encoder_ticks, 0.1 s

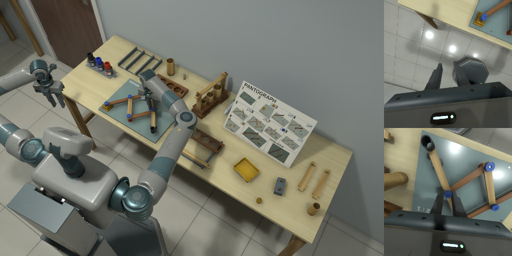R joints 84 2 -87 68 -97 90 65, 669 78 63, 0 0 -100, -2 100 0, 23. L joints 99 86 -81 129 101 -103 -115, 390 463 203, 0 1 -100, 35 -94 -1, 36. Torso joints 632. Base. Camera -230 -610 1534, 50 24 -83, 44 -90 0
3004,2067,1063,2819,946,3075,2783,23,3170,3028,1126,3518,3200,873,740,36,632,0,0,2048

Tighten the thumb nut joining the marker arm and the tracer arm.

2997,2066,1074,2819,935,3084,3152,12,3170,3028,1126,3518,3200,873,740,36,632,0,0,2048
